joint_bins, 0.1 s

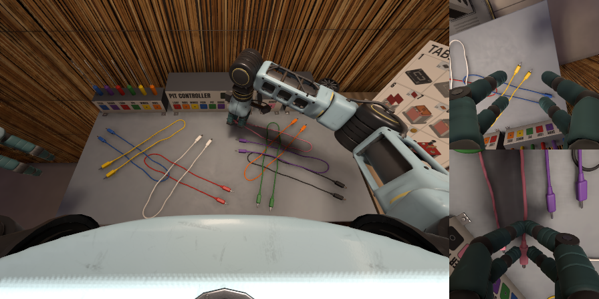R joints 64 21 -71 91 65 -98 -91, 475 -50 54, 1 1 -100, -90 44 0, 0, tips 18 -4 130, 19 5 132, -19 10 130, -19 -11 130. L joints 60 127 -51 135 112 -88 -93, 256 422 215, 0 0 -100, 30 95 0, 40, tips 19 28 131, 19 -28 131, -19 -28 131, -19 28 131. Torso joints 713. Base. Head 0 63. Camera 116 2 542, 45 0 -89, 0 -100 0

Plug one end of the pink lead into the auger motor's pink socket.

125 138 135 135 129 125 151 0 128 128 128 128 128 128 128 128 128 128 128 128 128 128 128 128 128 128 128 91 128 128 128 128 128 128 128 128 128 128 128 128 128 128 128 128 128 128
